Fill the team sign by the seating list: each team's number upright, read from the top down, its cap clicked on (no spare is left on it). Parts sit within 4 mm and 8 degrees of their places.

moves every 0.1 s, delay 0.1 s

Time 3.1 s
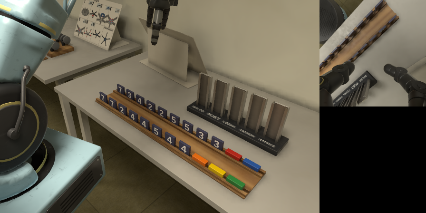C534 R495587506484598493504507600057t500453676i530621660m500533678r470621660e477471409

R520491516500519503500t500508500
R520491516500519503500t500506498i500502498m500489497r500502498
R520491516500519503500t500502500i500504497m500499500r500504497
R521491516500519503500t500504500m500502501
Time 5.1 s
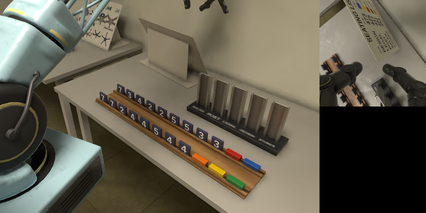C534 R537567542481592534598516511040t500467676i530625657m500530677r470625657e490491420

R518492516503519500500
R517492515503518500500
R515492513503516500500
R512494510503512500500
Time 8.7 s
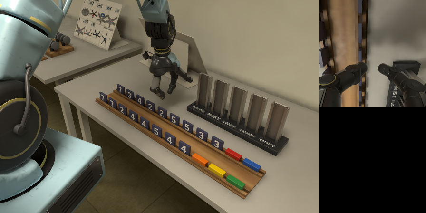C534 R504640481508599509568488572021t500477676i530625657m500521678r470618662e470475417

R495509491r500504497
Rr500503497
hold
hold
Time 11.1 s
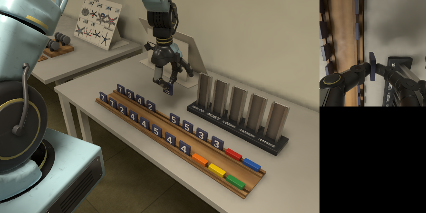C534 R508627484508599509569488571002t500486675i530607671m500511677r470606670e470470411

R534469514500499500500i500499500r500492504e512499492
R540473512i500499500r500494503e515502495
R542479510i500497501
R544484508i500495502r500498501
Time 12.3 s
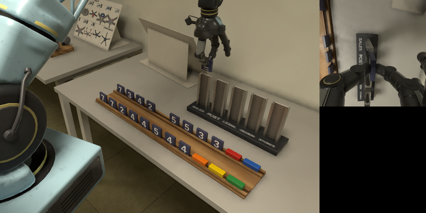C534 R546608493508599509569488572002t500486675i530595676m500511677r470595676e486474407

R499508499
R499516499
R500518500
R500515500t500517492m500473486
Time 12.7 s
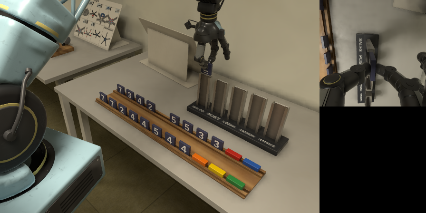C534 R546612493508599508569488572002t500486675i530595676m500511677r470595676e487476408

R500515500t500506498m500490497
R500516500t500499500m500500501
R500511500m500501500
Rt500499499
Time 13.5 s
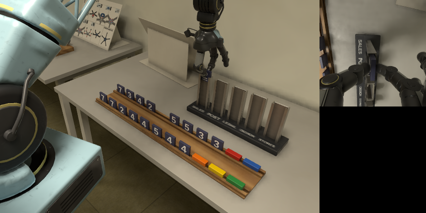C534 R546619493508599509569488572009t500483675i530595676m500515678r470595676e489479411

Rt500494501i500520488m500506501r500522486
Rt500498501i500518488
R500497500i500511492r500512491
R500491500i500508494r500508493
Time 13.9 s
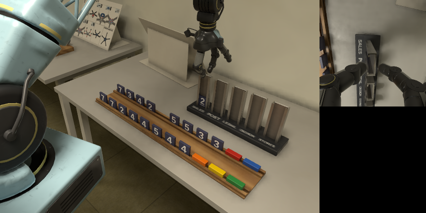C534 R546619493508599509569488572022t500476676i530619662m500522678r470617663e489479411

R494487495
R486485486r500502498
R476489477i500501499r500503497
R468497470r500503497
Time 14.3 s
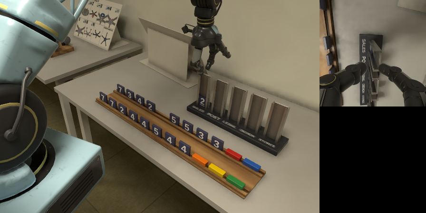C534 R542614489509599509569487572022t500476676i530624658m500522678r470620661e486475408

R464507467500500501500r500505496
R464514467r500503497
R467521469
R469528472r500505496
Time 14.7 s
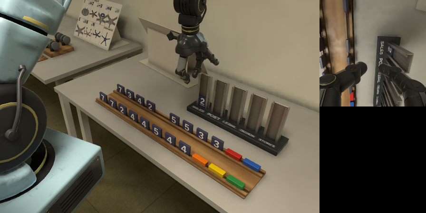C534 R526617475508599510569487572022t500476676i530624657m500522678r470620661e479465401

R473535477r500503497
R478540482
R485542488r500505496
R491540494r500505496
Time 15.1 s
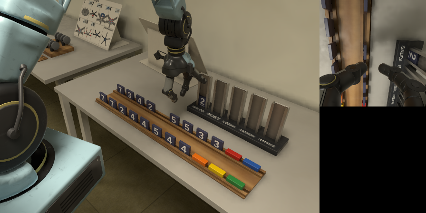C534 R516633466508599509569488572022t500476676i530624657m500522678r470619662e477467404

R496532498
R499523500r500503497
R500513500
R500505500
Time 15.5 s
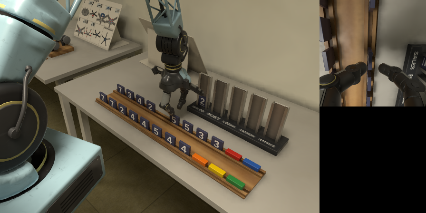C534 R514646465508599509569488572022t500476676i530624657m500522678r470624658e480475412

hold
hold
R500502500t500501500m500499500
R499509500m500498499
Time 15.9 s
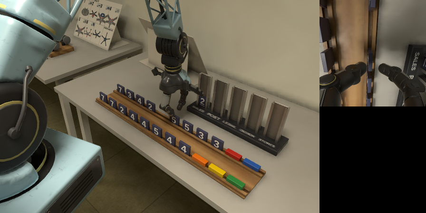C534 R514647465508599509569488572022t500476676i530624657m500522678r470624657e480475412

R498517499t500506498i500498502m500492497r500498502
R498519499t500502500i500500499m500499500r500501500
R499515500t500504500m500497501
R500508500t500504501m500498502
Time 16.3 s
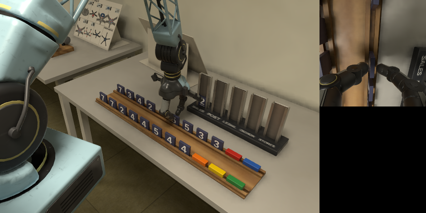C534 R513653465508599509569488572015t500480675i530623659m500518677r470625657e482479415

Ri500503497m500496500
Rt500505500m500495500
Rt500505500m500494500
Rt500506500
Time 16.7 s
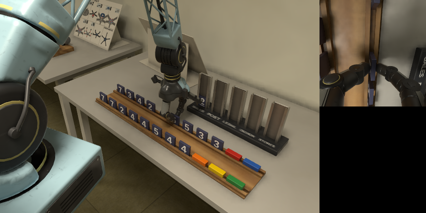C534 R513655465508599509569488572007t500484676i530620661m500514678r470624658e482481417

R500499500t500507497i500503497m500489495r500499500
R500494500t500515492i500499500m500476487r500496503
R500487499t500523487i500496503m500464478r500493506
R498477497i500494504r500493505
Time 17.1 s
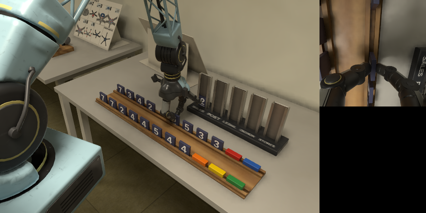C534 R513653465508599509569488572003t500486676i530617664m500512678r470618663e482480416

R496468495t500523488i500496503m500465480r500494504
R497459496i500498502r500495503
R500453498499500500500r500499501
R506452503i500500499
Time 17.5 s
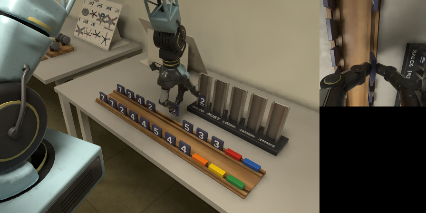C534 R512638463508599509569488572002t500487675i530609670m500512678r470605672e478470409

R513454510
R521461518i500496502r500502499
R527467524i500492505
R532474529
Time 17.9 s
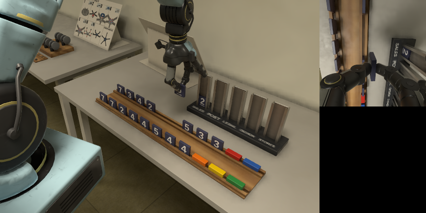C534 R519619468508599509569488572002t500487675i530606670m500512678r470608670e474462400

R534479530
R536485531e518515508
R536488532
R533491530
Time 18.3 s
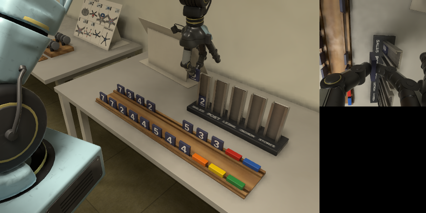C534 R534611482508599508569489572002t500487675i530600675m500512678r470608670e479466401

R528493526
R520496519
R514498513
R507498507
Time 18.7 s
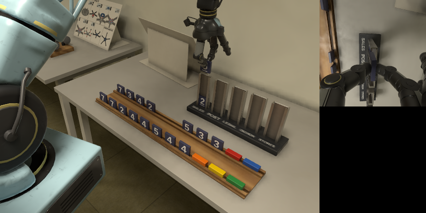C534 R545608492507599508569489572002t500487675i530600675m500512678r470608670e486474407

hold
hold
R500500499
R500502499
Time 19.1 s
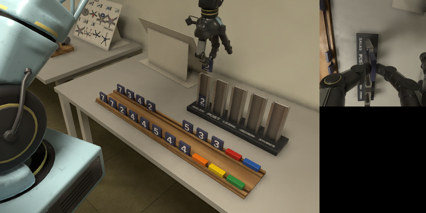C534 R546608493508599508569488572002t500487675i530600675m500512678r470608670e486475407

R499508499501500499500
R498514499
R498516499501499500500
R500515500t500517492m500472486
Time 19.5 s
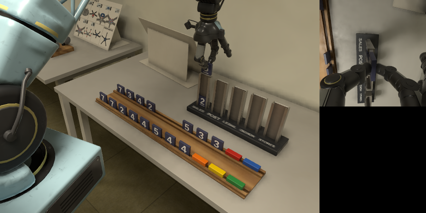C534 R545612492509599509569487572002t500487675i530600675m500512678r470608670e487475408

R500516500t500506498m500490496
R500516500t500499500m500500501
R500511500m500501500
Rt500499499
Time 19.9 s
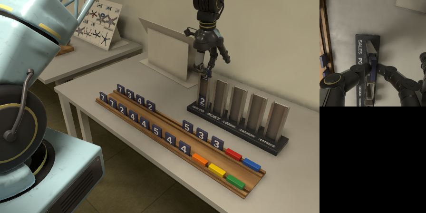C534 R545619493508599510568487572006t500485676i530600675m500514679r470608670e489479410

Rm500500499
Rt500498499m500502499
Rt500493500i500508495m500506499r500505496
Rt500491500i500514491m500508499r500509493
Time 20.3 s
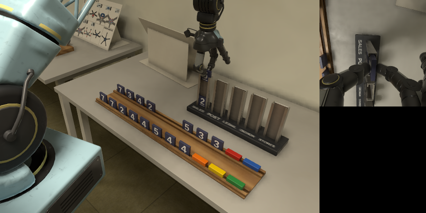C534 R545619493508599510568487572009t500483675i530600675m500515678r470608670e489479410

Rt500494501i500518487m500505501r500510493
Ri500514490r500511491
Ri500511491r500508493
R500499500i500507494r500506495
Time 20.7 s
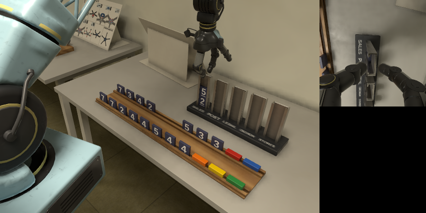C534 R545619493508599510568487572022t500476676i530618662m500522678r470620661e489479410

R500494500i500505496
R499489498
R492486489
R485488477
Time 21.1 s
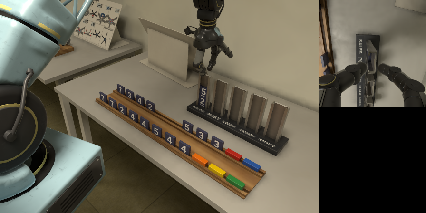C534 R545616492508599510568487572022t500476676i530625657m500521679r470625657e488477409

R478496466
R474505459499501501500
R472514458
R473519459
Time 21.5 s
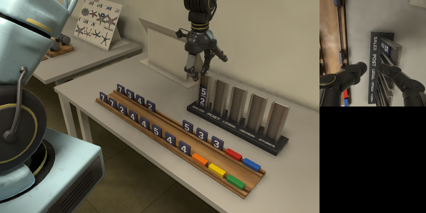C534 R535616477508599510569487572022t500476676i530625657m500521679r470624657e483468402

R474522459
R475524460
R476527461r500500499
R476529462
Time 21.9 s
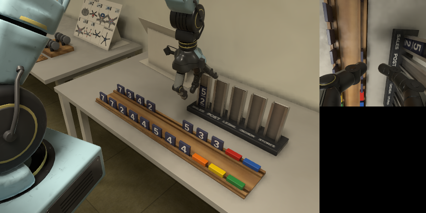C534 R524626459508599510569487572022t500476676i530625657m500521679r470624657e480463397

R477530463r500501499
R477530464r500503497
R480529467r500503497
R483525472r500505496
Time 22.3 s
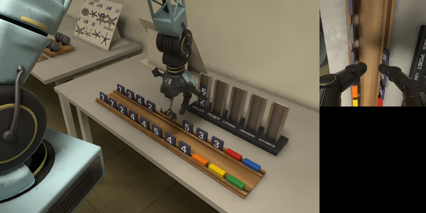C534 R514639443508599509569488572022t500476676i530625657m500521679r470621660e481464398

R488519480r500503497
R491513486
R496506493r500504496
R499501498r500503497
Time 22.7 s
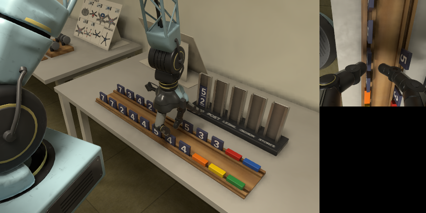C534 R509646435508599509569488572022t500476676i530625657m500521678r470620661e483467400

hold
R500500500
R500502500t500502500m500498500r500505495
R498510500499500500500t500502499m500496498r500505495
R497518500t500507498i500497502m500489496r500503498
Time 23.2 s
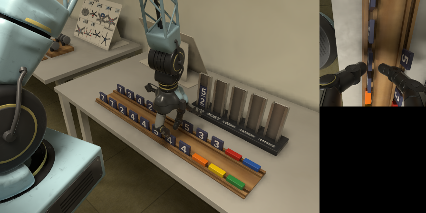C534 R509647435508599509569488572020t500477676i530625657m500521678r470619662e483467401

R498520500t500503500i500500499m500497500r500505495
R500515500t500504500i500501499m500498501
R500508499t500503501m500499502
Rt500504501m500497501
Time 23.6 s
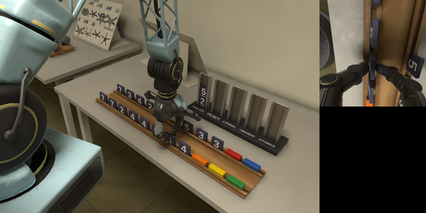C534 R508655435507599508569489572011t500481675i530625657m500516678r470623658e485473406

Rt500504500m500496500
Rt500505500m500495500
R500499500t500505498i500499501m500491496r500499501
R500494500t500513494i500495505m500478489r500497503
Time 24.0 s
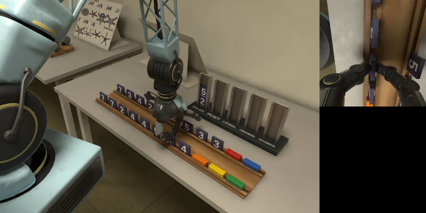C534 R508655435508599508569489572006t500484676i530625657m500513679r470624657e486474407

R500487501t500522489i500493506m500466480r500494505
R503478505t500523488i500492507m500465480r500492506
R506471510i500491507m500465480r500492506
R511466518i500493505r500492506
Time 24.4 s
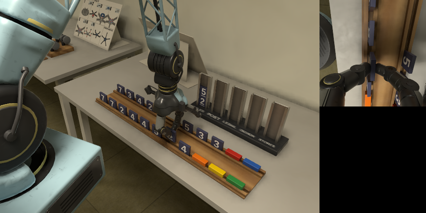C534 R509648436508599509569489572002t500486675i530616665m500511677r470617662e483470403

R516464526i500494504r500492505
R519465530i500495503r500492505
R521468532i500495503r500492505
R522471534i500494503r500493504
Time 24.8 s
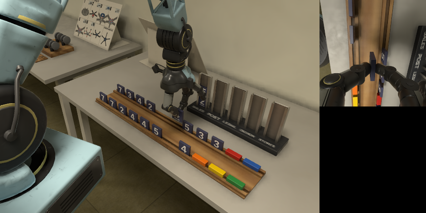C534 R516633447508599508569489572002t500486675i530608670m500511677r470608669e479462397

R522472535i500494503r500493504
R523473536i500495503r500493504
R524474537i500494503r500494503e506504502
R524477537r500494503
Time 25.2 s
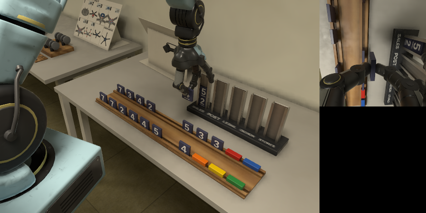C534 R526620463508599508569489572002t500486675i530602673m500511677r470600674e478462397

R525479537
R525481539i500497501
R525483539501500499500
R524488535
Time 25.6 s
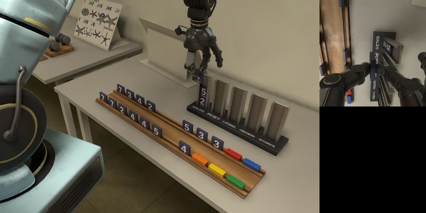C534 R537611480508599508569489572002t500486675i530596676m500511677r470595676e482466400

R521491530
R516495523
R511497516
R506499508
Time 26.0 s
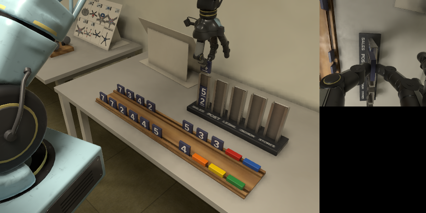C534 R545608491508599508569489572002t500486675i530595676m500511677r470595676e486473406

hold
hold
hold
R499507500
